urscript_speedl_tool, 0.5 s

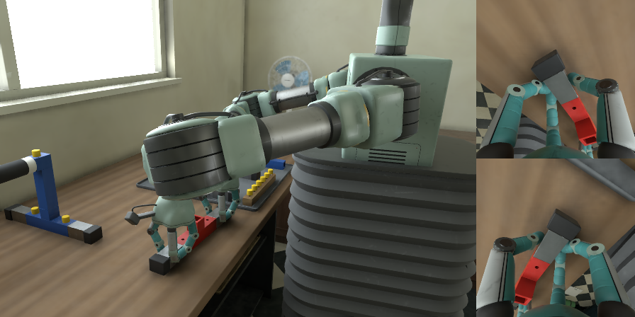R -41 459 872, -5 100 3, 89 5 -46, 22, tips 0 -29 146, 5 13 140, -6 13 140. L -135 457 685, -5 100 3, -90 -5 44, 21, tips 0 30 146, 6 -12 140, -6 -12 140. Base. Camera 1280, 1 32 95, 100 -2 0

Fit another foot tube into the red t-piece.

speedl(in_tool([0.002, 0.000, -0.008, 0.00, 0.00, 0.00]), a=5) # right
rq_move(199) # right
set_thumb([0.000, -0.073, 0.031]) # right
set_index([0.038, 0.042, 0.027]) # right
set_middle([-0.039, 0.044, 0.029]) # right
speedl(in_tool([0.001, 0.001, -0.009, 0.00, 0.00, 0.00]), a=5) # left
rq_move(201) # left
set_thumb([0.000, 0.079, 0.037]) # left
set_index([0.033, -0.042, 0.029]) # left
set_middle([-0.027, -0.048, 0.025]) # left
set_base([0.000, 0.000, 0.000])
